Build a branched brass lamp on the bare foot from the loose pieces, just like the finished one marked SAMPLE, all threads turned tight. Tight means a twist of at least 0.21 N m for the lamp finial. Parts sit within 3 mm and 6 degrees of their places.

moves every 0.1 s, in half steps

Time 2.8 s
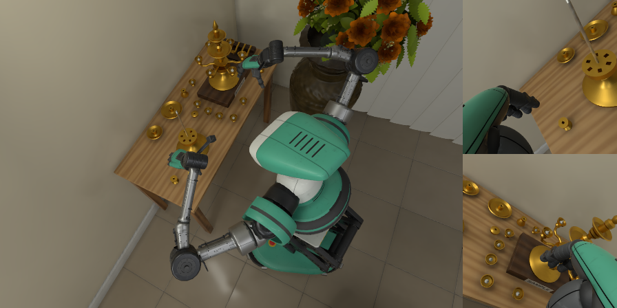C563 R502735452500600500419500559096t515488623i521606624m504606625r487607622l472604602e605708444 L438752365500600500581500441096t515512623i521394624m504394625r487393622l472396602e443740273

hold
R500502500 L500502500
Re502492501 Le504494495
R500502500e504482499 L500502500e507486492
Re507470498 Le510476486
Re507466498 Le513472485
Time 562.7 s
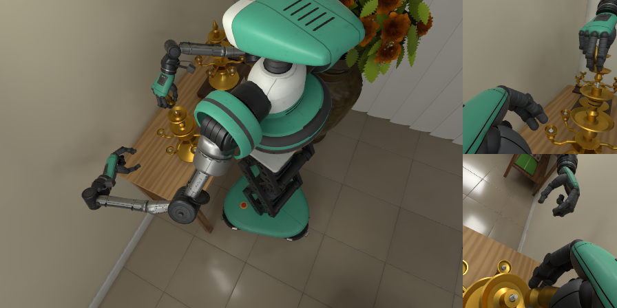C563 R420730426500600500439500421021t514524624i523558624m505563626r490543556l478542551e509709465 L386742369557566548535534413043t515483624i524424626m507425626r490460566l479461560e446718314

hold
R500498500
R501500496
R508508488505500506500
R515518479507500511500
R515524479507500511500
R510524486
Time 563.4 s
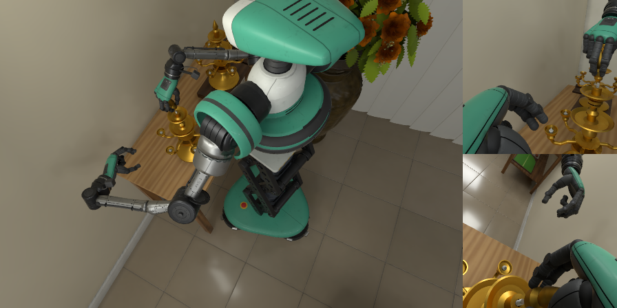C563 R422733423496600503439499421021t514524624i523558624m505563626r490543556l478542551e512712465 L386742369557566548535534413043t515483624i524424626m507425626r490460566l479461560e446718314

R504522493501500503500
R501520498
R499518502
R499514502
R500510500
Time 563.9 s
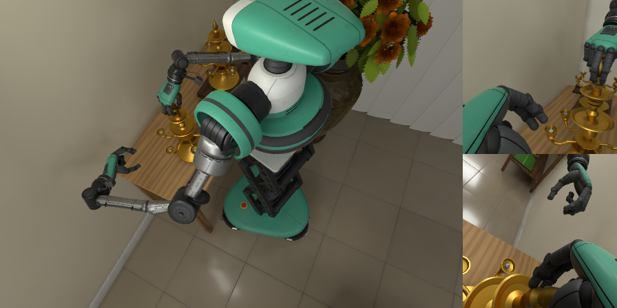C563 R422739422494600504439499421021t514524624i523558624m505562625r490543556l478542551e514714465 L386742369557566548535534413043t515483624i524424626m507425626r490460566l479461560e446718314

hold
Rt498520494i499498500
hold
hold
R498498499500518500500
R496498499500538500500
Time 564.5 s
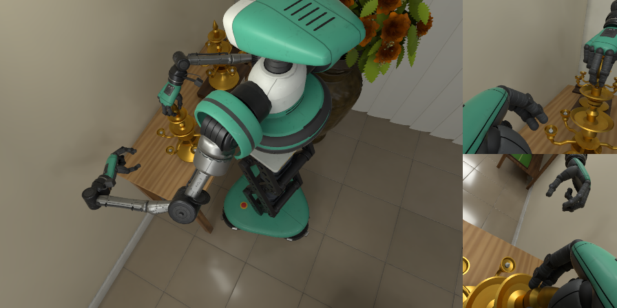C563 R423740422494600504436499423021t514523624i523558624m505562625r490543556l478542551e515714464 L386742369557566548535534413043t515483624i524424626m507425626r490460566l479461560e446718314

R494498500502562501500
R493498502502578501500
R493498502500588500500
R492498504500590500500
R492498504503592499500e483504467
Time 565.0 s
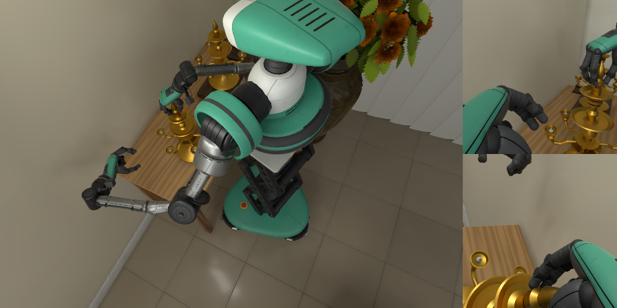C563 R421740422498600507401499486021t514524624i523558624m505562625r490543556l478542551e517720459 L386742369557566548535534413043t515483624i524424626m507425626r490460566l479461560e446718314

R492498504503592499500e466480489
R494498505503590499500e450458506
R496498507502590501500e441444507
R498498508500590500500e437438495
R498498508500588500500e436436484
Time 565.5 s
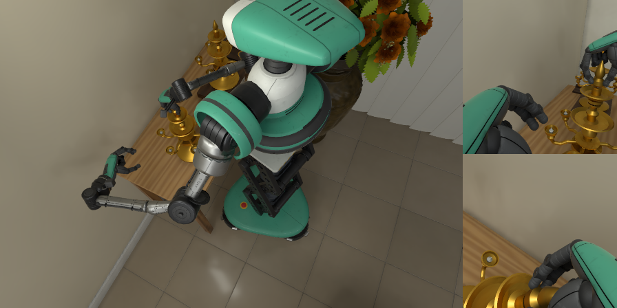C563 R420740423503600507415499553021t514524624i523558624m505562625r490543556l478542551e506710457 L386742369557566548535534413043t515483624i524424626m507425626r490460566l479461560e446718314

R500498506501574498500e445444481
R501498504501554498500e459456483
R501498504501530498500
hold
hold
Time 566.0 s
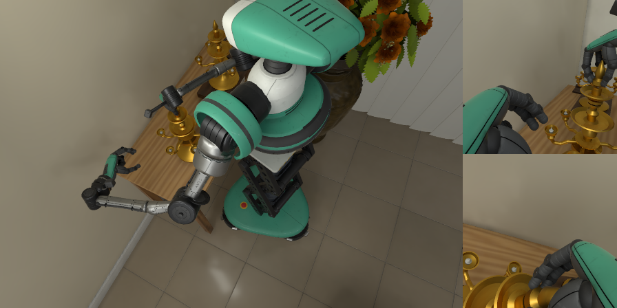C563 R420740424506600506444499583021t514524624i523558624m505562625r490543556l478542551e497702454 L386742369557566548535534413043t515483624i524424626m507425626r490460566l479461560e446718314

R504500501t499516496i500499499m500488494e500494506
R504500501497498501500t499505499i500499500m500496498e498490512
Rt500499500i500501500m500501500e500488515
R504500501497498501500t500498500i500501500m500501500
R506500502497494503500t500498500i500502500m500502500e504492520
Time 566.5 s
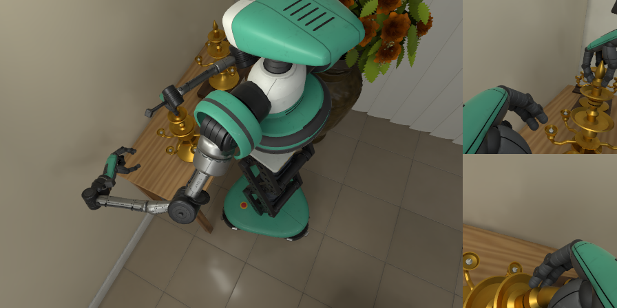C563 R420740424505600505443499582025t515521624i523560625m505564625r490543556l478542551e497700456 L386742369557566548535534413043t515483624i524424626m507425626r490460566l479461560e446718314

R508500502494492505500t499498500i500503500m500502500
R510500503494490506500t499495500i500508500m500507500r500499501l500499501e513494533
R510500501492488506500t500493500i500516500m501511500r500499502l500500503e512492535
R506498500494472505500t501495500i500516500m501509500r500498506l500499504e509474545
R503498499497454501500t501499500i500508501r500499504l501498506e515470553
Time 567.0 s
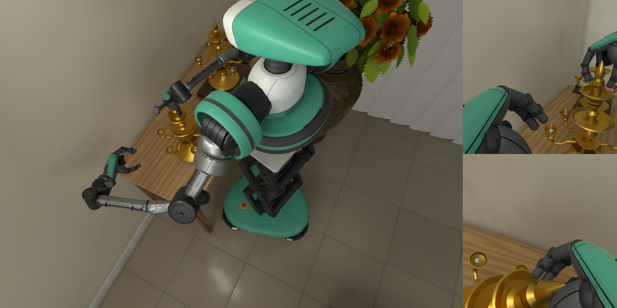C563 R422740424500600500434500575044t514515624i523575625m506574625r490542558l478542553e500697464 L386742370557566548535534413043t515483624i524424626m507425626r490460566l479461560e446718314

R498498499500428500500t501503500r500498507
R500502500498408499500r500499505l500499502
R502500501498396499500l500500502
R502498501498392499500r500500502
R501498498498390499500
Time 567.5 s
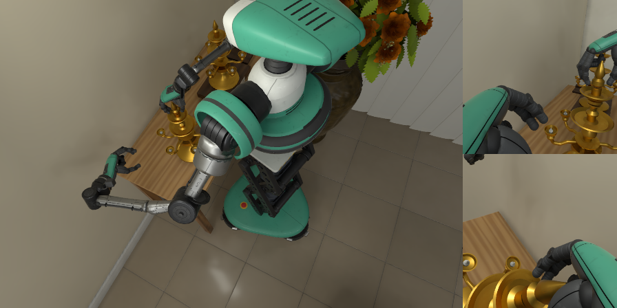C563 R422740424501600501400501499043t515518624i523576626m506576625r490540566l478540559e509692479 L386742370557566548535534413043t515483624i524424626m507425626r490460566l479461560e446718314

R498500499497392501500
R498500499497396501500l501499501
R500498500497400501500
R500498500497400501500
R501498498496398499500e466498468
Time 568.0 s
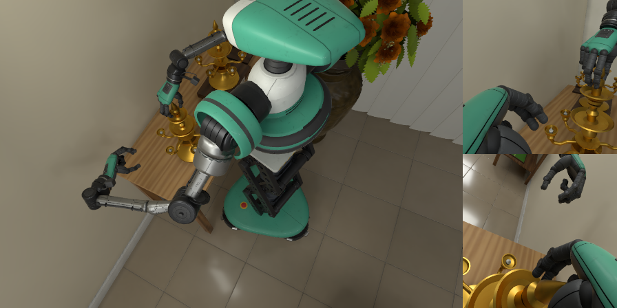C563 R422740424500600502431501428043t515518624i523576626m506576625r490540566l479539560e510688482 L386742369557566548535534413043t515483624i524424626m507425626r490460566l479461560e446718314

R501498498496396499500
R499498497498396499500
R501500496498408499500e438482431
R503498497498426499500e447470440
R502498501500456500500
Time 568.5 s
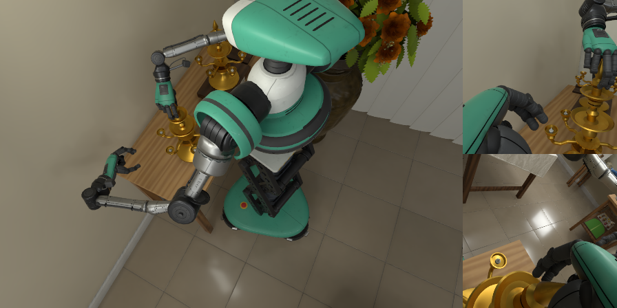C563 R422739424500600500509500400043t515518624i523576626m506576625r490540566l479539560e497685468 L386742369557566548535534413043t515483624i524424626m507425626r490460566l479461560e446718314

R502500501500482500500
R502500501500496500500
hold
hold
Rt500503500i500495500m500496500
Rt500509500i500490500m500490500
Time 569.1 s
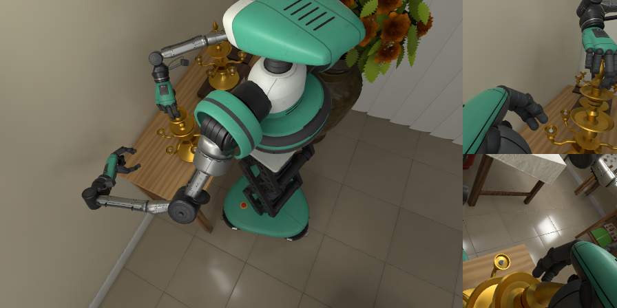C563 R422740424500600500513500401041t515518624i523575626m506575625r490540566l479539560e495684466 L386742369557566548535534413043t515483624i524424626m507425626r490460566l479461560e446718314

Rt500511500i500487500m500488500
Rt500511500i500494500m500495500
Rt500498500i500495500m500495500
Rt500505499i500498499m500498499l500500499
Rt501511497i499494498m500494498r500500497l500500498
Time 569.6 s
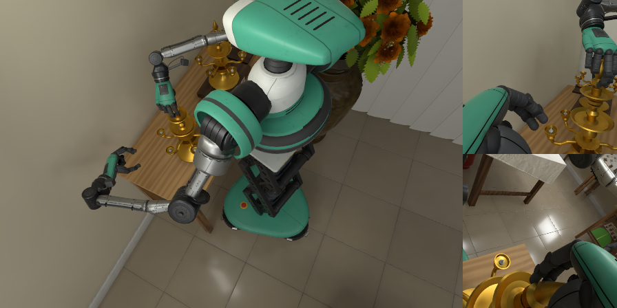C563 R422739424500600500513500401027t515523625i523565626m506565626r490540566l479539560e495684466 L386742370557566548535533413043t515483624i524424626m507425626r490460566l479461560e446718314

R500500500t502519495i499493497m500494497l501500497
R500500500500506500500r500500497
R500500500500526500500t502519495i499491498m500492497r500500497l501501497
R500498500500550500500r500500497
R498500499500578500500r500500497l500500498e550502568
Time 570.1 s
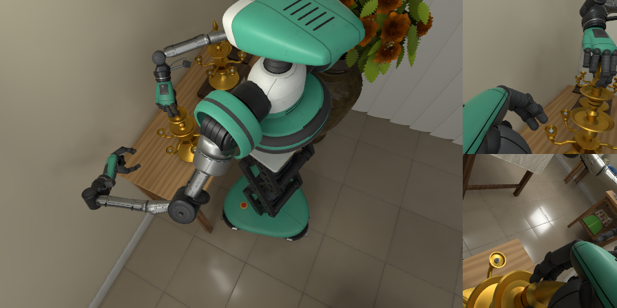C563 R422740424500600500496500400024t515525624i524564626m506564625r490540561l479540555e498685470 L386742369557566548535534413043t515483624i524424626m507425626r490460566l479461560e446718314

R498500499502596501500r500500497l500500498
R499500502500600500500
R499500502499596502500r500501497l500501498
R499500502500592500500e528482532
R499500502500590500500
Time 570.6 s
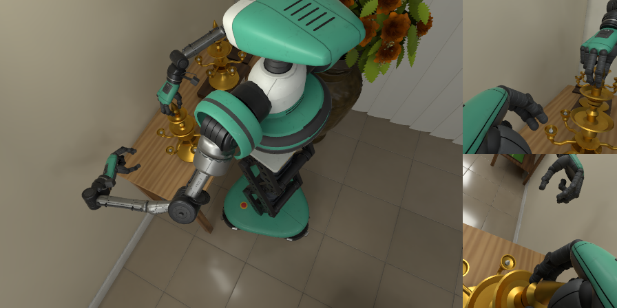C563 R422740424500600501425501434024t515525624i524564626m506564625r490540558l479540552e509681484 L386742369557566548535534413043t515483624i524424626m507425626r490460566l479461560e446718314

R499500502500592500500i499491497r500501499l500501499
R499500502502598501500
R499500502502604501500
R499500502502608501500r499501499l500501499
R499500502502610501500e454522444
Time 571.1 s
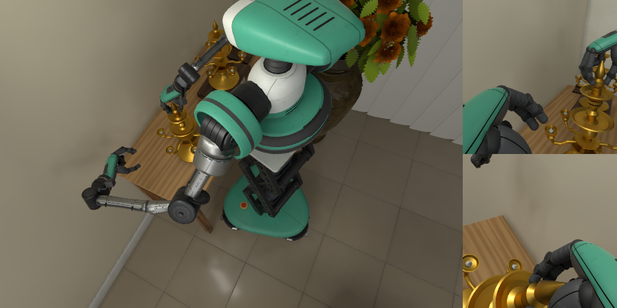C563 R421740424500600499401500513024t514525624i524564625m506564625r490541557l478541551e507684481 L386742369557566548535534413043t515483624i524424626m507425626r490460566l479461560e446718314

R499498502503612499500
R499498502503606499500
R500498500503588499500e457516430
R502498501503562499500
R502498501501532498500
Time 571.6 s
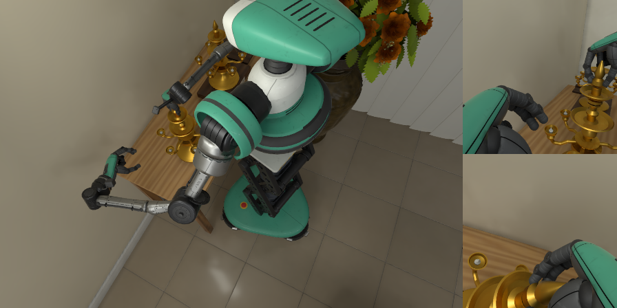C563 R421740424499600500439499580024t514525624i524563625m506564625r490542556l478542551e496689466 L386743369557566548535534413043t515483624i524424626m507425626r490460566l479461560e446718314

R502498501501512498500t505518496r500501500
hold
hold
hold
hold
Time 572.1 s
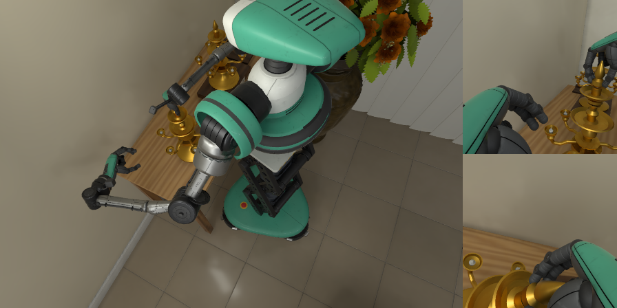C563 R422740425500600500444500583024t516525625i524564625m506564625r490543556l478542551e496689464 L386742369557566548535534413043t515483624i524424626m507425626r490460566l479461560e446718314

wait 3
R500498500500498500500t502512497i499494498m500494498
R500498500500496500500t500503500i500499500m500499500
R500498500500494500500t500499500i500501500m500501500
R500498500500492500500t500499500i500501500m500502500
R500498500500476500500t500498500i500502500m500502500
